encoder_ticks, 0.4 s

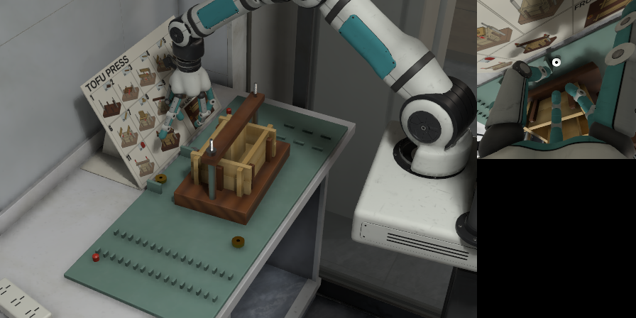R joints 17 50 79 0 52 159, 669 -186 892, -1 0 -100, -100 -7 1, 36, tips 0 -29 146, 113 -37 129, 14 20 146, -15 20 146, -112 -37 130. Torso joints 701. Base. Camera 10 1234 1960, 28 -74 -61, -94 -35 0
2240,2617,2941,2045,2637,3857,36,0,-29,146,113,-37,129,14,20,146,-15,20,146,-112,-37,130,701,0,0,2048

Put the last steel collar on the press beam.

2243,2695,2923,2050,2572,3863,33,0,-26,147,113,-37,128,14,19,146,-14,19,146,-112,-36,129,701,0,0,2048
